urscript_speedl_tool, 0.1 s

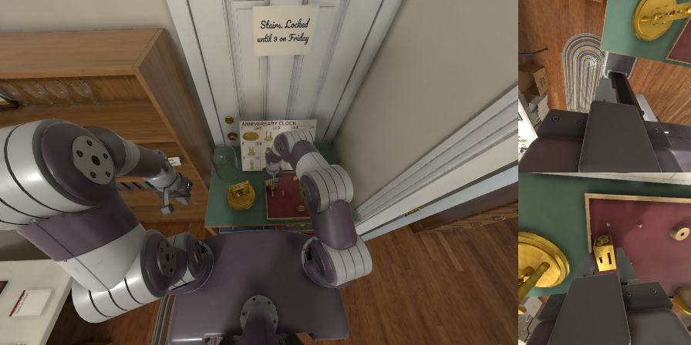R 59 838 471, 0 100 0, 97 0 26, 43. L -272 577 251, 0 100 1, 100 0 3, 0. Base. Camera 902, -1 84 54, 100 1 0

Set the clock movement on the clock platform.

speedl(in_tool([0.004, 0.003, 0.004, 0.00, 0.00, 0.00]), a=5) # right
rq_move(140) # right
speedl(in_tool([0.000, 0.000, 0.000, 0.00, 0.00, 0.00]), a=5) # left
rq_move(255) # left
set_base([0.000, 0.000, 0.00])
